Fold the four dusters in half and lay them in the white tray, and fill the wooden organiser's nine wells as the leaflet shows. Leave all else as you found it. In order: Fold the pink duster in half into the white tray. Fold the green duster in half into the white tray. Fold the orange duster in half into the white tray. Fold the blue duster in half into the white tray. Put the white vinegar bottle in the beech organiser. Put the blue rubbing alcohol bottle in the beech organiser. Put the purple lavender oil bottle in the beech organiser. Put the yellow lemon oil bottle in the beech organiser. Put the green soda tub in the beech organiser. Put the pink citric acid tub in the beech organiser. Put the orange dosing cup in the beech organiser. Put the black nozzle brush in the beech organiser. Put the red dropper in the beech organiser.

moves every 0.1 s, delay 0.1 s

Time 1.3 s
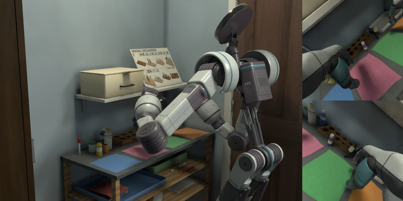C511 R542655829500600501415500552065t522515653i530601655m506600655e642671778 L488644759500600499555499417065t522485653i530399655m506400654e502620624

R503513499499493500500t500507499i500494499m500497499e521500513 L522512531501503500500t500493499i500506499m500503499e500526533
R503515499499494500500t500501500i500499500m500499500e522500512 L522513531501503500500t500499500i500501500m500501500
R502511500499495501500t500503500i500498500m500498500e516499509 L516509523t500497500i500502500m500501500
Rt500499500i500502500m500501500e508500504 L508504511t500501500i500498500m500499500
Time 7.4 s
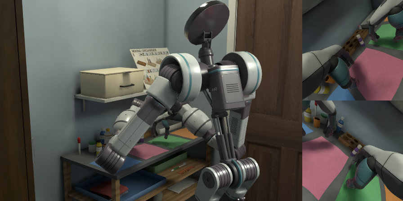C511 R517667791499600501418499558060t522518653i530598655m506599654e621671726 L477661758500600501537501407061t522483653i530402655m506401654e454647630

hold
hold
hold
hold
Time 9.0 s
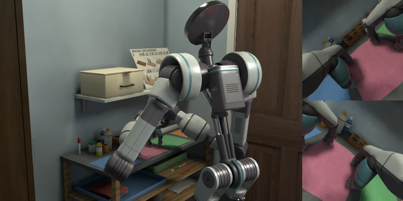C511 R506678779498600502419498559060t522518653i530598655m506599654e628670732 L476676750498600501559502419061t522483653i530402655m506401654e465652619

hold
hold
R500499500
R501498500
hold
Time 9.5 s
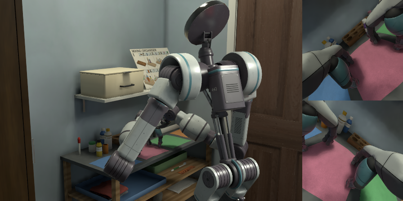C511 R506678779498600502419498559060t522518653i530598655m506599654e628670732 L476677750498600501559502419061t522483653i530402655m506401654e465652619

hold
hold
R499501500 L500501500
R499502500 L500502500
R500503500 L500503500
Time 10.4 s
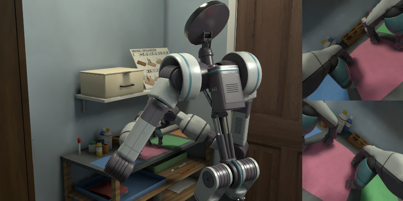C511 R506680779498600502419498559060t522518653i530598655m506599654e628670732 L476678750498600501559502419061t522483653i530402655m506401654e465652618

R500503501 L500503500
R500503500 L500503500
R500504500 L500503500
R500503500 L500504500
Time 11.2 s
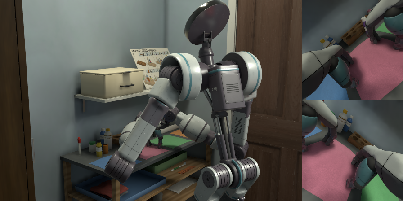C511 R506680779499600501419498559060t521518653i530598655m506599654e628670732 L476679750499600500559501419060t521482653i530402655m506401654e466652618

R500503501499500500500t500500501 L499503500500500499500t500501500
R500503501499500499500 L499503501499500499500
R499503501499500498500 L499503500498500499500m500501501
Rt499499500 Lt500501500
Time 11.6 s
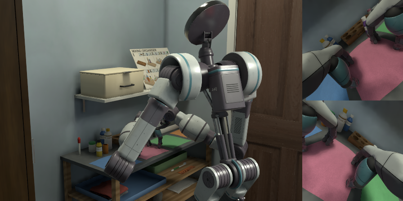C511 R506680779500600500419500559060t522519654i530598655m506599654e627670732 L476679750500600499559499419060t521482653i530402655m506402654e465652619

Rt499499500
L500504500
hold
hold
hold
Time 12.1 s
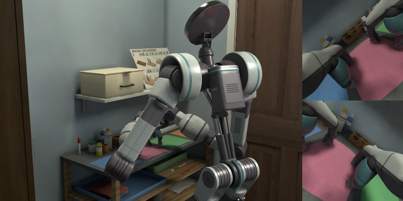C511 R506680779501600500419500559060t522518654i530598655m506599654e626670733 L476679750500600499559500419060t521483653i530402655m506402654e465653619

R500504500t500504499i500497500m500497500 Lt500496500i500503500m500503500
Rt500505499i500495500m500495500 L500503499t500495500i500505500m500505500
Rt500505500 L500503499500500500500t500495500
Rt500504500i500495500m500495500 Lt500496500i500505500m499500500
Rt500504500i500495500m500495500 L500504499t500496500i500505500
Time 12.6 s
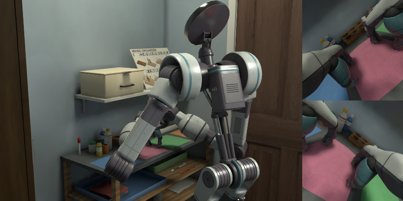C511 R506680780500600500419500559054t522521653i530596655m506594654e627670733 L476679750499600500559500419054t521479654i530407655m506403654e465652619

Rt500504500m500495500 Lt500496500i500505500m500499500
Rt500504500i500499500m500495500 Lt500495500i500506500
Rt500505500m500495500 L500503500t500494500
Rm500495500 Li500507499
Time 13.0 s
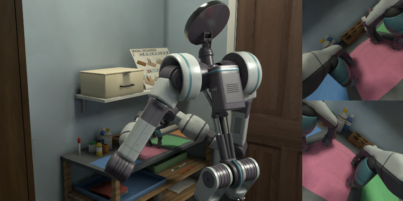C511 R506680780500600500419500559050t522522653i530597655m506588654e627670733 L476679750500600500559500419051t521477654i530409655m506403654e465652619

Rt500505500i500499500m500496500 Lt500494499i500508499
Rt500506500m500496501 L500504500t500494499
Rm500495500 Li500505500
Rt500507500i500499500m500495500 Lt500501500i500505500
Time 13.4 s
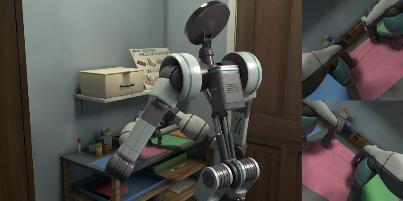C511 R506680779500600500419500559046t521524654i530598655m506582655e627670733 L476679750500600500559500419044t521472653i530414655m506403654e465653619

R500504500t500507499m500494499 Li500506500
Rt500503499m500495500 Lt500502500i500506500
Rm500495500 L500504499i500507499
R500503500m500495500 Li500508499
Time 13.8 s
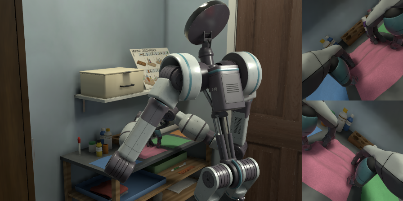C511 R506680779500600500419500559039t521527653i530597655m506576655e627670733 L476679750500600500559501419043t521473653i530417656m506403654e466653619

Rm500495500 Li500509499
Rm500495500
Rm500495500 Li500510499
Rm500495500 Li500510499
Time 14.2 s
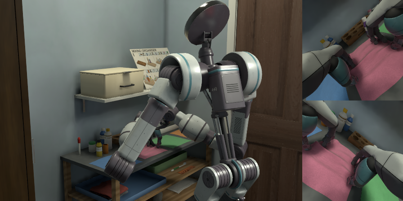C511 R506680780500600500419500559036t521527653i530597655m506570655e627670733 L476679750499600501559501419042t521473653i530419656m506403654e466653619

Rm500494500 Li500511498
Rt500508499i500495499m500497498 Li500513498
Rt502522496i500486498m500493496 Li500512498
Rt503533490i500478495m501489494 Li500512498
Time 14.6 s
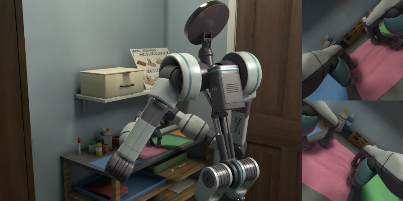C511 R506680780500600500419500559029t521531653i530595654m506566654e626670733 L475679750499600501559501419040t521473653i530424657m506403654e466653619

Rt503530489i500477495m501490495 Li500512498
Rt502519493i500484496m500491497 Li500511498
Rm500490497 Lt501496500m500501500
Rt500512496i500492498m501490497 Lt502483497i499515494m500506499
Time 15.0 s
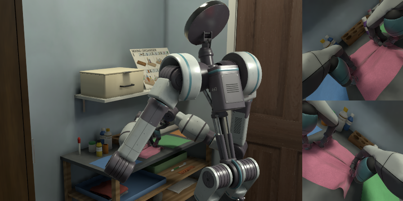C511 R506681779501600500419501559000t525556646i530575651m506559652e627670733 L476679750500600501559501419036t521473653i531432656m506403654e466653619

Rt500514494i500490497 Lt503470492i498522490m500511498
Rt500515494i499489497 Lt503465489i498523489m500513497
Ri499488496m500491495 Lm500511498
Rt500516493 Lt504477492i500518492m500508499
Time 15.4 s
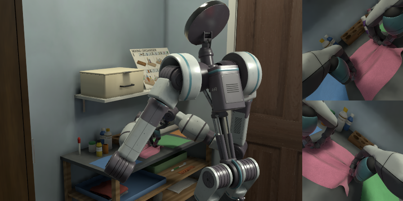C511 R506681779501600500419501559000t526556647i530574652m507558653e627670733 L476679750500600500559500419007t521457650i529445652m506414652e466653619

Rt500517493i500487496 Lt504476491m500505500
Lt504474490m500505499
Lt505472489m500505499
R500500500t500518492i499486495 L500500500t505472489
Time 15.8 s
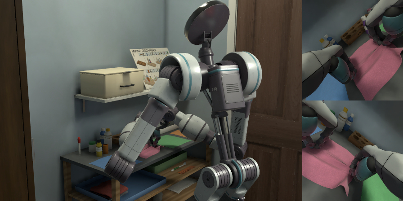C511 R506681779501600500419501559000t526557648i530574653m507558653e627670733 L476679750500600499559500419002t520456651i529445652m506422651e465653619

R500497500 L500497500t505472489m500503500
R500495501 L499494500t505471489
R500493500 L499493500m500502500
R500492500 L500492500
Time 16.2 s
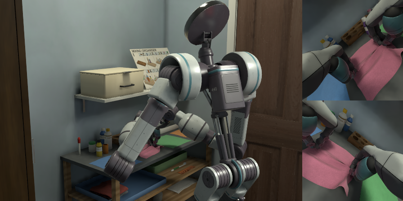C511 R506679780501600500419501559000t525557648i529575653m507559653e626670733 L476678750500600499559500419000t520454651i529444653m506425651e465652619

R500489500 L500490500t502500502i500496501m500496504
R500491500 L500490500t502498502m500498504
R500496500 Lt501497501i500494501m500500502
Lt501494500m500504500
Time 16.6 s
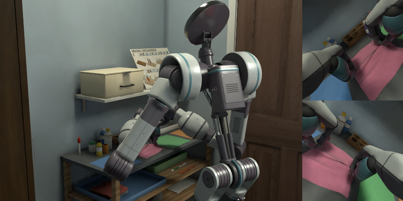C511 R506675780501600500419501559000t525557648i529575653m507559653e625669734 L476674750500600500559500419003t521454653i530438654m506423654e464652620

Lm500505500
R500500500 L501500500t501504500i500491501m500503500
L503499500t501509500i500486501m500498500
L504499499501500500500t500512500i500488500m500493500
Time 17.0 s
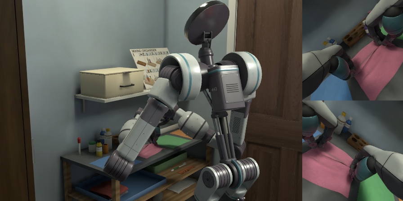C511 R506675780501600500419501559000t525557648i529575653m507559653e625669734 L476674750500600499559500419003t521452653i530430655m506428654e464652621

L505499499t500512500i500490499m500490500
L504500499t500512500i500491499m500489500
Lt500511500i500490500m500489500
Lt500511500i500490500m500489500
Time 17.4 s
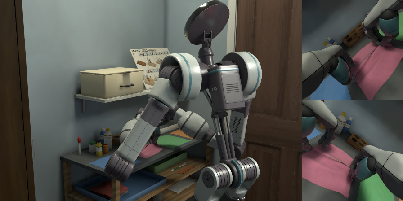C511 R506675780501600500419501559000t525557648i529575653m507559653e625669734 L478673750500600500559500419032t521468653i530416655m506416654e465653620

Lt500510500i500491500m500491500
hold
hold
hold
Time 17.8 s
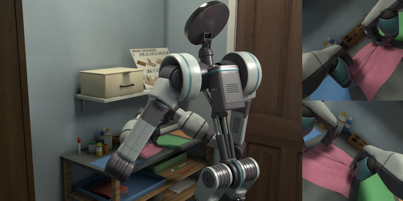C511 R506675780501600500419501559000t525557648i529575653m507559653e625669734 L478673750500600500559500419053t521478653i530406655m506405654e465653620

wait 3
L500501500
L501504500
L501506500
L500507499
L500508499
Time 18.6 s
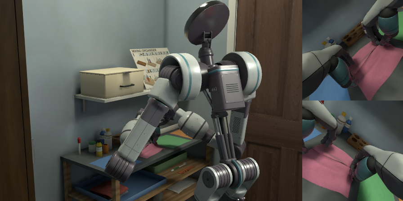C511 R506675780501600500419501559000t525557648i529575653m507559653e625669734 L478675750500600500559500419054t521479653i530405655m506405654e466653620

L500508500
L500506500
L500503500
hold
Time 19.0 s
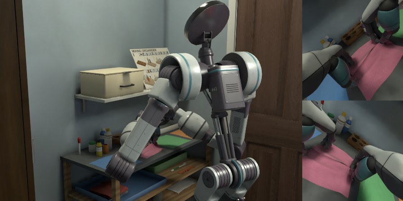C511 R506675780501600500419501559000t525557648i529575653m507559653e625669734 L478678750500600500559500419054t521479653i530405655m506405654e466653619

hold
hold
L500502500
L500503500
L500504500
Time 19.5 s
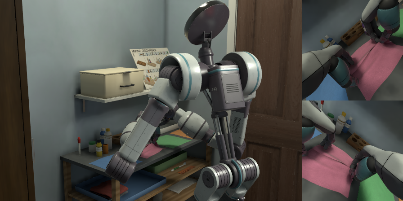C511 R506675780501600500419501559000t525557648i529575653m507559653e625669734 L478678750500600500559500419054t521479653i530405655m506405654e467653618

L500504500
L500504500
hold
hold
Lm500499501
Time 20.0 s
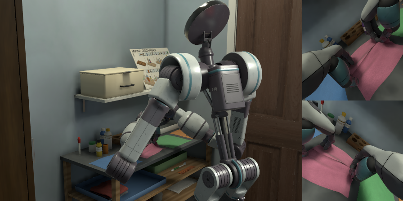C511 R506675779501600500419501559000t525557648i529575653m507559653e625669734 L478679750500600500559500419054t521479653i530405655m506405654e467653618

Li500499500
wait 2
Lt501499500i500501500m500500501
L500503500500500500500t500495500i500505500m500504500
Lm500505500
Li500505500
L500503500t501500500i500505500m500499500
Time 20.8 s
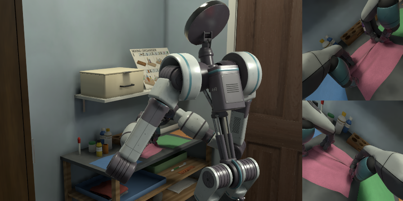C511 R506675779501600500419501559000t525557648i529575653m507559653e625669734 L478679750500600500559501419050t521479653i530409655m506407654e467653618

Li500505500m500498500
Li500505500
Li500506500
Li500506500
Lt500499500i500507499
Li500508499
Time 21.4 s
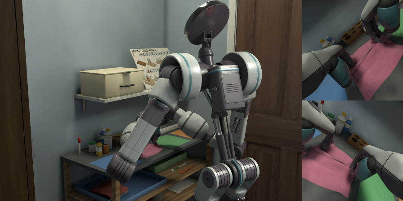C511 R506675780501600500419501559000t525557648i529575653m507559653e625669734 L478679750500600501559501419049t521479653i530414655m506406654e467653618

Li500508499
L500502500i500506500
Li500506500
L500503500i500507499
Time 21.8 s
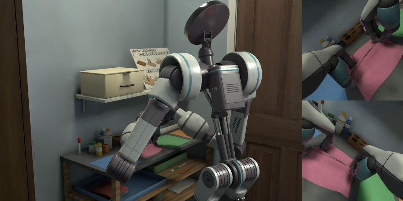C511 R506675780501600500419501559000t525557648i529575653m507559653e625669734 L478679750500600501559501419045t521479653i530420655m506406654e467653618

Li500508499
Li500508499
Li500509499
Lt501488499i500510497m500504500
Lt502474495i500517493m500509498
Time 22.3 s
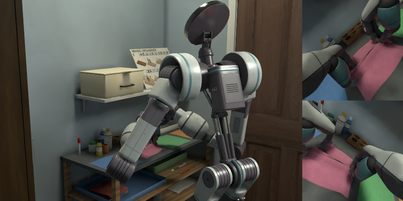C511 R506675780501600500419501559000t525557648i529575653m507559653e625669734 L478679750499600501559501419042t521478653i530425656m506406654e467653618

Lt503463490i499523490m500513497
Lt503469490i499518493m500511497
L500501500t502479493i500514495m500508498
L500502500t503478492i500516494m500506499
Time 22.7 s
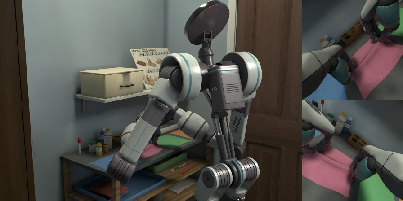C511 R506675780501600500419501559000t525557648i529575653m507559653e625669734 L478679750500600500559501419009t522458650i529438651m506420651e467653618

Lt503476492i499518493m500505500
L499503500t503475491i499519492m500505500
Lt504474490i499521491m500505499
Lt504472489i499522491m501505499
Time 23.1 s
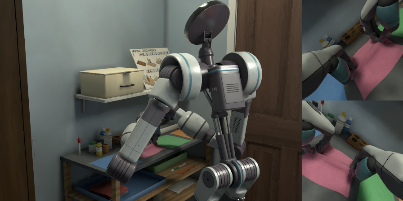C511 R506675779501600500419501559000t525557648i529575653m507559653e625669734 L478679750500600501559501419004t521457651i529439653m506426651e467653618

Li499523490m501504499
Lt505470489m500504500
L499503499t505468488m500504500
Lt505467488m500504500
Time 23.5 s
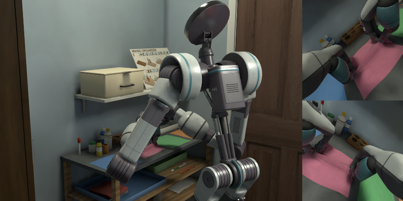C511 R506675779501600500419501559000t525557648i529575653m507559653e625669734 L478679750500600501559501419002t520458652i529441654m506430651e467654618

L499503500t505467487m500504499
Lt505467487m500504498
Lm500505498
Lt505467486
hold
Lt505466486
L499502500
hold
L499503500
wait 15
L499500500
R500499500 L499496500
